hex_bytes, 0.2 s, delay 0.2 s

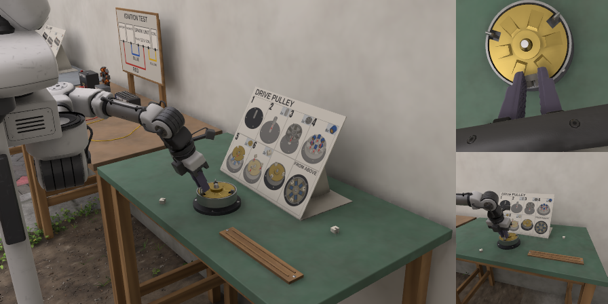R -93 602 1282, 33 91 23, 56 1 -83, 16. Base. Camera 676, -1 37 93, 100 4 0

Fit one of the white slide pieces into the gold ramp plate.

7F77FD8168097FD801EFF800800800
